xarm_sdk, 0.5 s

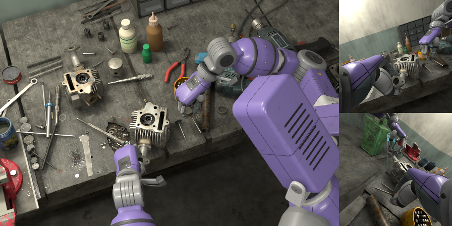R 509 -206 50, 2 6 -100, 59 81 6, 6, tips 15 31 125, 15 62 126, 6 44 68, -10 39 61. L 563 18 81, 0 -44 -90, -72 62 -30, 26, tips 14 -24 124, 21 -65 125, 4 -65 125, -12 -61 122. Camera 105 655 1464, 27 -49 -83, -90 -43 -4
right.set_servo_cartesian([508.5, -206.2, 49.7, 176.5, -1.3, 143.9])
right.set_gripper_position(57)
right.move_thumb(14.8, 31.4, 124.8)
right.move_index(15.3, 61.5, 125.8)
right.move_middle(6.4, 44.1, 68.2)
right.move_ring(-10.2, 39.2, 61.2)
left.set_servo_cartesian([562.6, 17.5, 81.1, -161.3, -18.4, -136.8])
left.set_gripper_position(228)
left.move_thumb(14.4, -24.0, 124.4)
left.move_index(21.1, -65.0, 125.0)
left.move_middle(3.8, -64.6, 125.1)
left.move_ring(-12.4, -60.7, 121.7)

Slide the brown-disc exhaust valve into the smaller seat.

right.set_servo_cartesian([517.1, -197.6, 96.4, 169.2, 8.0, 159.3])
right.set_gripper_position(0)
right.move_thumb(15.0, 35.6, 123.8)
right.move_index(15.5, 57.4, 124.7)
right.move_middle(6.3, 43.9, 68.7)
right.move_ring(-10.2, 39.8, 61.1)
left.set_servo_cartesian([562.7, 17.5, 82.3, -161.2, -18.4, -136.8])
left.set_gripper_position(96)
left.move_thumb(16.7, -37.8, 121.5)
left.move_index(20.6, -58.0, 123.0)
left.move_middle(4.1, -62.0, 124.2)
left.move_ring(-12.4, -61.2, 121.7)
